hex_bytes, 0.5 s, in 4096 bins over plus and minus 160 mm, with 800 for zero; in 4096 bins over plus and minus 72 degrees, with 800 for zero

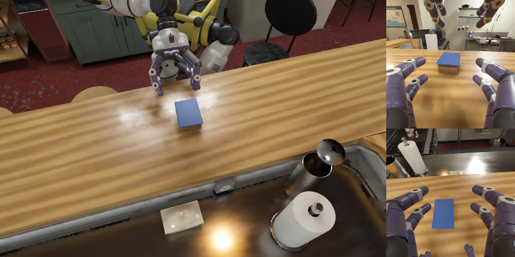R -65 832 756, 16 64 -75, -98 0 -21, 126, tips 29 -76 235, 29 75 235, -29 76 234, -29 -76 235. L -86 985 925, 34 12 -93, -94 0 -34, 145, tips 30 85 235, 29 -85 235, -29 -85 235, -29 85 235. Camera 2152, 0 83 55, 100 0 0

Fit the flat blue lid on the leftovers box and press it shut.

done
